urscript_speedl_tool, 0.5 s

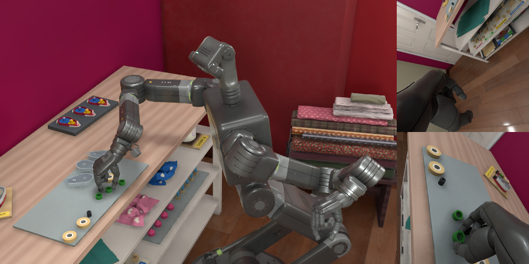R -331 1098 1484, 0 100 0, -89 1 -45, 9, tips 15 29 124, 16 62 125, 6 44 72, -10 40 64, -21 39 57. L 343 1020 1139, -4 91 -41, 100 0 -10, 12, tips 15 -27 124, 16 -65 126, 7 -44 74, -10 -40 66, -21 -39 59. Base. Camera 1941, -1 51 86, 100 1 0

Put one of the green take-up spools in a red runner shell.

speedl(in_tool([-0.042, -0.001, -0.081, 0.00, 0.00, 0.10]), a=5) # right
rq_move(255) # right
set_thumb([0.000, 0.003, 0.001]) # right
set_index([0.000, 0.000, 0.000]) # right
set_middle([0.000, 0.001, -0.008]) # right
set_ring([0.000, 0.000, -0.005]) # right
set_little([0.002, 0.002, -0.005]) # right
speedl(in_tool([0.000, 0.000, 0.000, 0.00, 0.00, 0.00]), a=5) # left
rq_move(223) # left
set_thumb([0.000, 0.000, 0.000]) # left
set_index([0.000, 0.000, 0.000]) # left
set_middle([0.000, 0.000, 0.000]) # left
set_ring([0.000, 0.000, 0.000]) # left
set_little([0.000, 0.000, 0.000]) # left
set_base([0.000, 0.000, 0.000])
